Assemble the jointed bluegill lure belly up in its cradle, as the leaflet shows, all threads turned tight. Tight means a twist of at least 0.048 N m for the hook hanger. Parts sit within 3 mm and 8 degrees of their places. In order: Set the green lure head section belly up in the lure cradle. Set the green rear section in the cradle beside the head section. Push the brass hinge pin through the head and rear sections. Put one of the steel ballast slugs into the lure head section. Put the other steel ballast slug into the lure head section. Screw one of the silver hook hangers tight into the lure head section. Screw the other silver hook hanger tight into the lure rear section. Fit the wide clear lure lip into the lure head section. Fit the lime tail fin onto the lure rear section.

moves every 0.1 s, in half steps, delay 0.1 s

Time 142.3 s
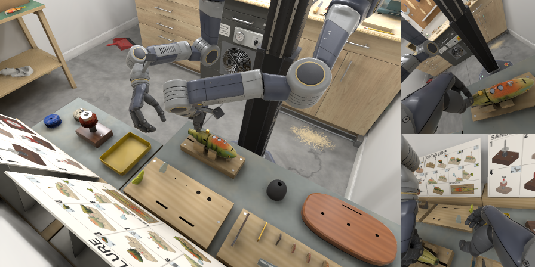C549 R470646391562567459445500416038t515520624i521573625m504573625r487574621l472576610e512631480 L504650389499600497460497408000t516458624i517448624m506455564r490459557l479460552e566585365

Lt500496498i501503499
Lt499497499i500502499m500500501r500499500l500499501
Lm500501502r500500502l500500502
L503498499t500496499m500501503
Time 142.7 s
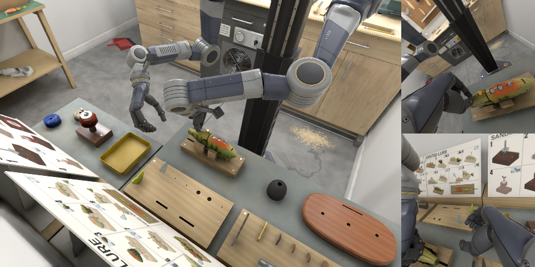C549 R470646391562567459445500416038t515520624i521573625m504573625r487574621l472576610e512631480 L504650389499600497460496408000t515459624i517447625m506455564r490458557l478458552e565585366

Lr500500502
hold
hold
L502498501497496501500t500498499i500502499
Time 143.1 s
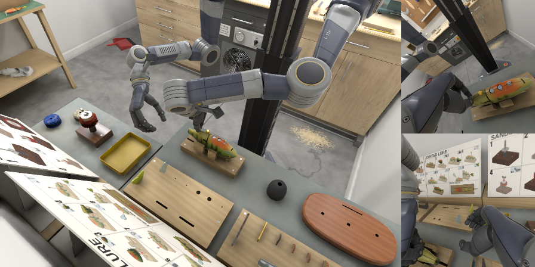C549 R470646391562567459445500416038t515520624i521573625m504573625r487574621l472576610e512631480 L504650389499600497461496408000t515458624i516447625m506456566r490458559l478459553e565585366

L502496501497488501500t500499500i500501500
L503496503493472502500t500501500i500499500e524500484
L503496503489456503500t500503500i500497500
L503496503485428502500t500504500i499496500
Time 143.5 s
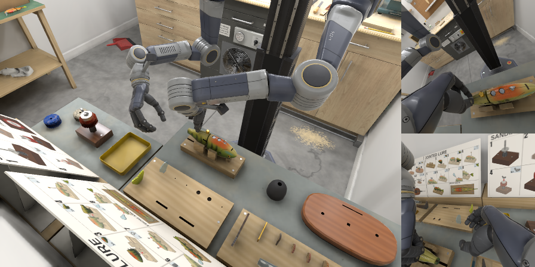C549 R470646391562567459445500416038t515520624i521573625m504573625r487574621l472576610e512631480 L504649389498600492475492404000t515459624i516446625m506456566r490458559l478459553e568585364

L501496504481404500500t500507500i499494500m500500501r500501501l500500501e566512470
L499496504484394499500t500507500i499493500m500501503r500500502
L497496501487394496500t500505500i499496500m500501505r500500503l501502505
L497496501493394496500i500498501m500501505r500500504e535500488
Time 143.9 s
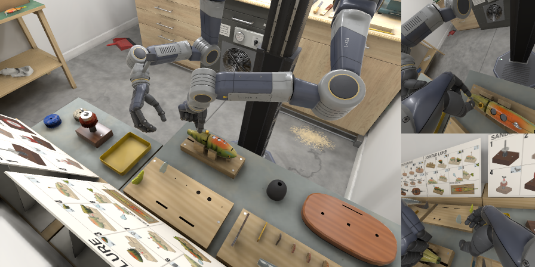C549 R470646391562567459445500416038t515520624i521573625m504573625r487574621l472576610e512631480 L504649389509598481543479412004t515466624i516439625m506456568r490458560l478459554e581588358

L500498500497396497500m500500505r500500502e533510495
L501500498500396500500m500500502r500500502l500500502e535536509
L501500496503394505500m500500502r500500502
L504500495501394509500
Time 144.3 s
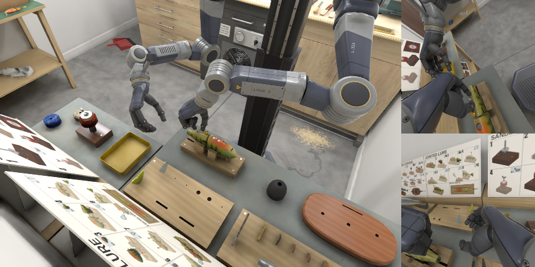C549 R470646391562567459445500416038t515520624i521573625m504573625r487574621l472576610e512631480 L504648389522597492592477469005t515468624i516438626m506457573r490458564l479461558e589591357

L507502498498394512500r500501501l500500501
L506504500495394517500r500501501
L506504500490392520500
L506502502486390517500e463548553
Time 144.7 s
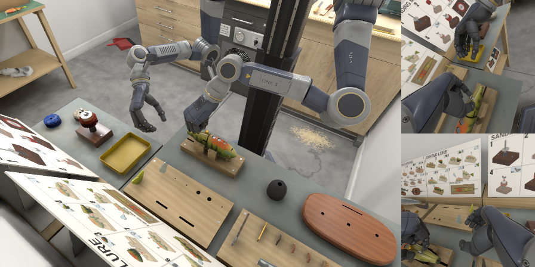C549 R470646391562567459445500416038t515520624i521573625m504573625r487574621l472576610e512631480 L504649388511599505588488545005t515468624i516438626m506457574r490459565l478461559e594602363

L505504504486388512500
L503504503487416507500
L505502504493462502500
L504500501e488496498
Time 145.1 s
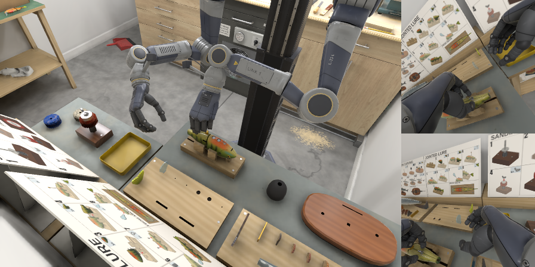C549 R470646391562567459445500416038t515520624i521573625m504573625r487574621l472576610e511631480 L504649389500600500541500591005t515468624i516438626m506457574r490460566l478461560e584611375

hold
hold
Li500501500
L501500503500502500500t500496500i500506500
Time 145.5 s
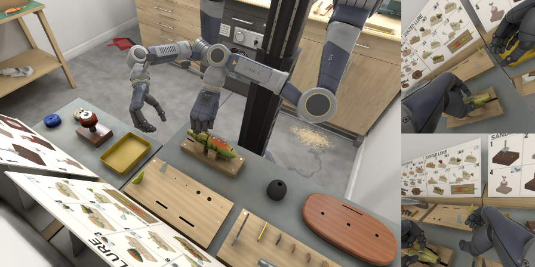C549 R470646391562567459445500416038t515520624i521573625m504573625r487574621l472576610e511631480 L505649388500600500540500592005t515468624i516438626m506457574r490460566l478461560e583610375

L501500503500504500500
L504500501500508500500t500496500i500506500
L504498501500510500500t500496500i501506499
L502498501500516500500i501506499
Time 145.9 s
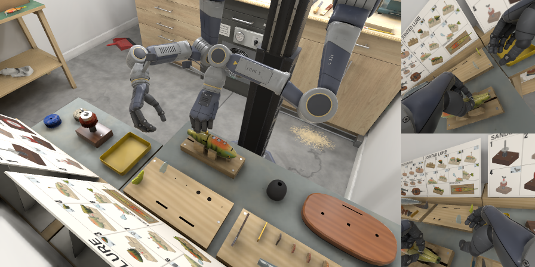C549 R470646391562567459445500416038t515520624i521573625m504573625r487574621l472576610e511631480 L505650389500600500544500590000t515464624i516444626m506457574r490460566l478461560e584610374

L500498500501530498500t500496500
L501500498509564492500t500496500i500502500e543480463
L499500497515594486500t500497499i500502499
L498500499514608481500t500493497i501507497m500500498r500500498l501500498e536448444
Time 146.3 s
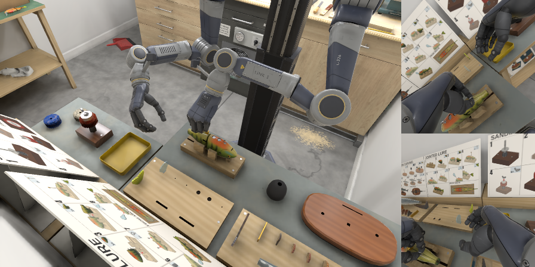C549 R470646391562567459445500416038t515520624i521573625m504573625r487574621l472576610e511631480 L504650389505600503572494569000t515462625i516447626m506457574r490460566l478461560e589608370

L497500501510610480500t501490496i502511495m500500497r500500497
L497498503505608483500m500500497l501500497
L498498506502606486500m500500497r500500497
L500498506500608492500i501508497m500500497r500500497l501500498
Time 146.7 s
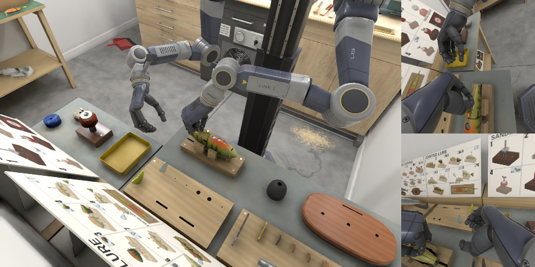C549 R470646391562567459445500416038t515520624i521573625m504573625r487574621l472576610e511631480 L504650388521598497598479495000t516461624i517450624m506457571r490460563l479461557e592597360

L502498507501608496500t500490496m500500497l500500498e469466491
L505498506504608501500m500500497r500500497l500500498
L505498504505608504500
L506498502509608505500m500500497r500499497l500499498
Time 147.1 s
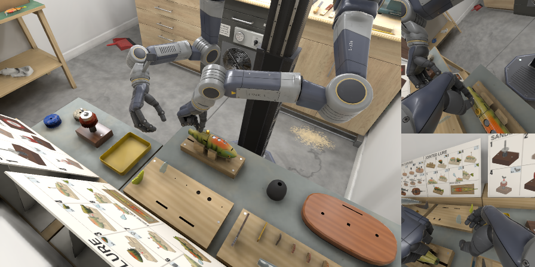C549 R470646391562567459445500416038t515520624i521573625m504573625r487574621l472576610e512631480 L504650389515597483563477426000t516460624i517449625m507457568r490460560l479460555e586590357

L506498500515608505500e447488515
L504498499520610504500t500491497m500500497l500499498
L503498497523612501500m500499498r499499498l500499498
L503498499520586498500
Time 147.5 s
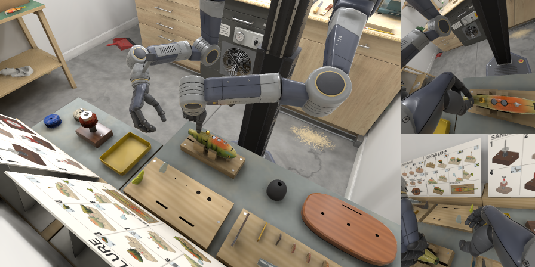C549 R470646391562567459445500416038t515520624i521573625m504573625r487574621l472576610e512631480 L504650389499599490488490401000t516460623i517450625m507457564r490459557l479459552e575588361

L502498501509542499500
Lt500493498i501507498m500499499r500498499l500499499
Lt500496499i501504499r500499500
L504498499t499497499i500503499m500500501r500500501l501500501
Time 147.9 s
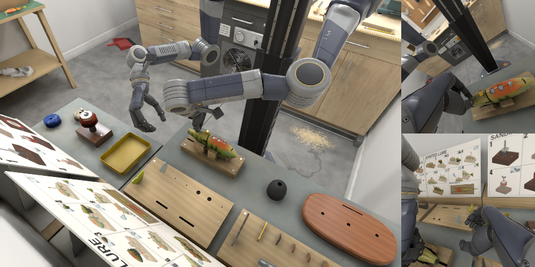C549 R470646391562567459445500416038t515520624i521573625m504573625r487574621l472576610e512631480 L504650389498600497460496408000t516460624i517450625m507455563r490457556l478458551e565586366

Lm500501502r500501502l501501502
Lm500501503r500501503
Lt500497499i500502499r500500501
L501498503498494499500t500499500i500501500m500500499r500500499l500500499
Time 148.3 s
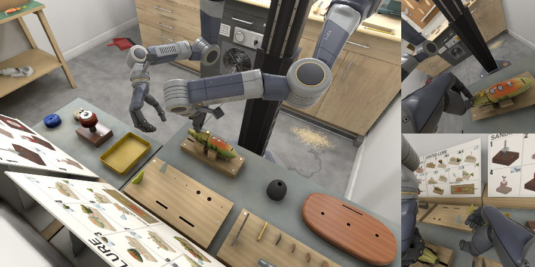C549 R470646391562567459445500416038t515520624i521573625m504573625r487574621l472576610e512631480 L504650389498600496460496408000t515461624i517449625m507456565r490458558l479459553e565586366

L503496503497486501500t500501500i500499500m500499498e509496490
L504496501495474503500t500502500i500498500l500499499
L504496501491456503500t500503500i499497500
L503496503483428501500t500504500i499495500
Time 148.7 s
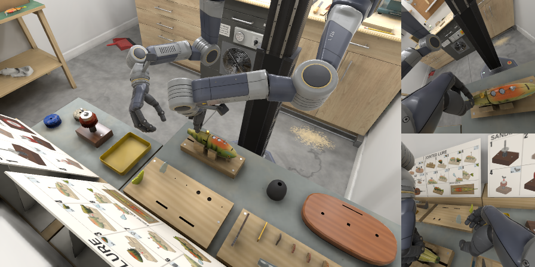C549 R470646391562567459445500416038t515520624i521573625m504573625r487574621l472576610e512631480 L504649389498600493475493404000t515463624i517448625m507455564r490458557l478458552e568585364

L501496504479404500500t500506500i499492500m500500502r500501502l500500502e563510471
L499496504482394497500t500504500i499493500m500503505r500501506l501502505
L497496501489394496500t500502500m500501504r500501506l500501503
L498496499493396496500m500501507l501503504e540504487
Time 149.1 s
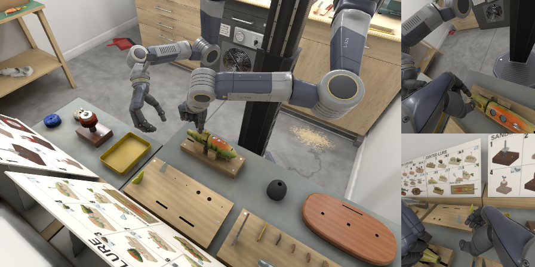C549 R470646391562567459445500416038t515520624i521573625m504573625r487574621l472576610e512631480 L504649389512598481551478417005t515468624i516440625m507457568r490459562l479460555e583589358

L500498500497396497500i500499500r500500502l500502503
L501500498500392500500i500499500m500500505r500500502e535536509
L503500497503390505500r500500502
L504500495501390511500r500500502l501500501
